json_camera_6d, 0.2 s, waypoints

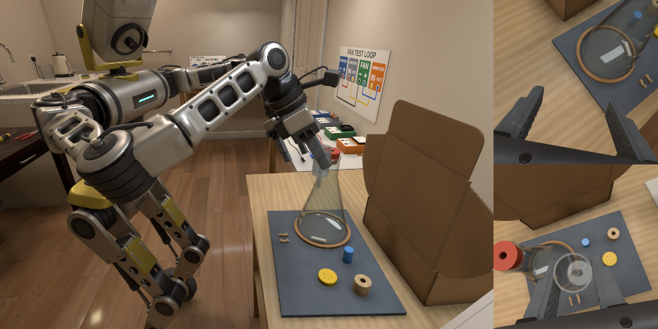R 150 -13 518, 56 76 33, -9 44 -89, 33. L 147 -32 783, 40 92 -1, -73 31 -61, 70. Camera 489, -2 -89 -45
{"right": {"position": [0.150, -0.013, 0.518], "rotation": [0.826, -0.468, -0.314, -0.088, 0.444, -0.892], "gripper": 0.033}, "left": {"position": [0.147, -0.032, 0.783], "rotation": [0.555, -0.256, -0.791, -0.728, 0.310, -0.611], "gripper": 0.070}}

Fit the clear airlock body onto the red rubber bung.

{"right": {"position": [0.147, -0.060, 0.541], "rotation": [0.830, -0.487, -0.274, -0.035, 0.445, -0.895], "gripper": 0.025}, "left": {"position": [0.147, -0.032, 0.783], "rotation": [0.555, -0.256, -0.791, -0.728, 0.310, -0.611], "gripper": 0.070}}
